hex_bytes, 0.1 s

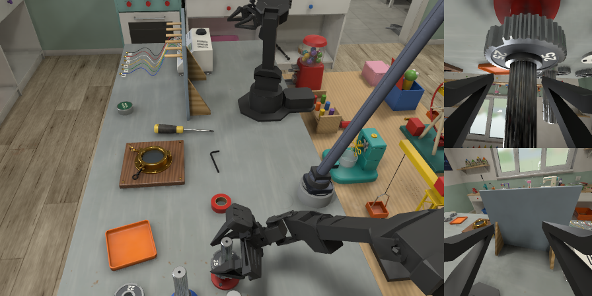R 52 486 1251, -90 21 -39, -39 4 92, 66. L -7 685 406, -82 57 -1, 2 1 -100, 66. Camera 770, 1 66 75, 100 -1 0

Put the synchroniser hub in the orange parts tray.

80080080080080080000081E80382C7FD7F880A000
